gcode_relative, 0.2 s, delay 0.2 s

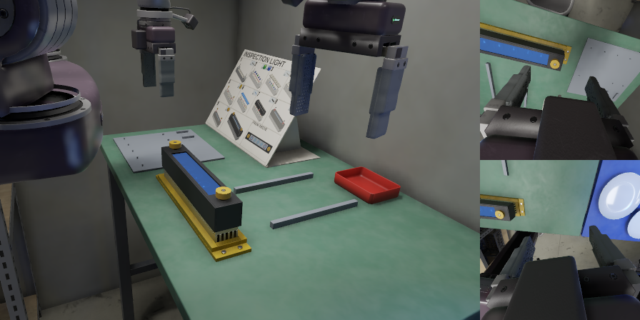R 382 -322 291, 0 1 -100, 30 -95 -1, 94. L 295 143 234, 0 0 -100, -8 100 0, 94. Base. Camera 85 -641 405, 44 81 -39, 89 -46 5

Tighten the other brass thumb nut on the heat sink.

M2
